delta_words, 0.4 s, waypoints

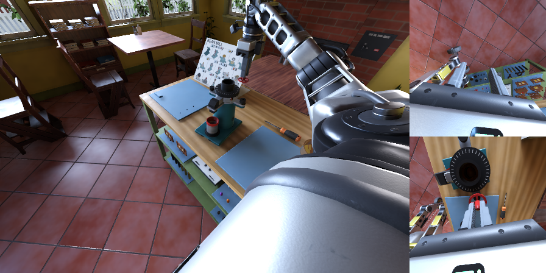R 158 258 585, -1 100 -1, 62 1 78, 11. L -392 340 -2, 0 100 0, -21 0 98, 52. Base. Head -42 47. Camera 1343, 0 73 68, 100 0 0

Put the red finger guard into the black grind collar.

R left 55 down 10 away 35 ccw 2 close 5 L right 0 tipaway 0 B500500500
